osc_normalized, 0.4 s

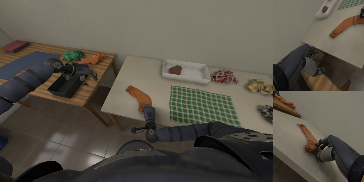R 386 -117 820, 53 -7 -85, 84 -12 53, 0, tips 20 45 121, 29 60 126, 4 60 126, -12 53 122, -28 55 109. L 586 249 975, 0 0 -100, -59 81 0, 50, tips 15 -14 125, 21 -79 125, 4 -79 125, -13 -80 122, -27 -82 109. Base. Head -8 55. Camera 122 -10 1468, 57 -8 -82, -14 -99 0

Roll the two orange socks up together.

[0.003, 0.000, 0.081, 0.015, 0.100, 0.006, 1.00, 0.004, 0.011, -0.003, -0.003, -0.006, 0.002, 0.000, 0.000, 0.000, 0.000, 0.000, 0.000, 0.000, -0.006, 0.000, 0.000, 0.000, 0.000, 0.000, 0.000, 0.000, -0.04, 0.000, 0.000, 0.000, 0.000, 0.000, 0.000, 0.000, 0.000, 0.000, 0.000, 0.000, 0.000, 0.000, 0.000, 0.000, 0.000, 0.000, 0.000, 0.000, 0.000]
